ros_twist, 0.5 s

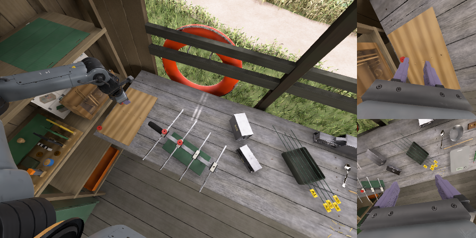R 538 -525 488, 1 1 -100, -10 -100 -1, 94. L 505 478 151, 26 14 -95, -55 -79 -27, 40. Base. Camera 217 25 802, 40 18 -90, 40 -91 0

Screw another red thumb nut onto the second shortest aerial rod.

right_twist: {linear: {x: 0.000, y: 0.000, z: 0.000}, angular: {x: 0.00, y: 0.00, z: 0.00}}
right_gripper: {position: 0.094}
left_twist: {linear: {x: 0.040, y: 0.177, z: -0.117}, angular: {x: -0.26, y: 0.25, z: 0.99}}
left_gripper: {position: 0.040}
cmd_vel: {linear: {x: 0.000, y: 0.000}, angular: {z: 0.000}}
